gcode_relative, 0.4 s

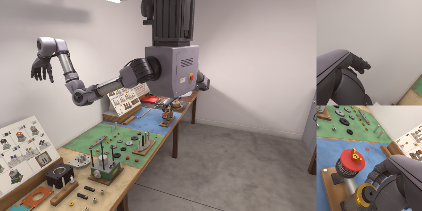R 364 -498 926, -1 0 -100, 61 79 -1, 41, tips 15 18 124, 23 74 125, 5 74 125, -11 41 62, -27 38 57. L 592 425 1370, 0 0 -100, -100 0 0, 96, tips 15 12 123, 26 -105 124, 5 -106 125, -16 -106 122, -40 -102 103. Base. Camera -589 918 1618, 56 -75 -35, -80 -60 0

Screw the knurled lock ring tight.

T1 G91 G1 X0.6 Y-0.1 Z-0.3 A0.1 B0.2 C-35.7 S26.4
T1 M100 (ring) 0.0 0.0 -2.3
T1 M100 (little) -0.1 0.5 -2.7
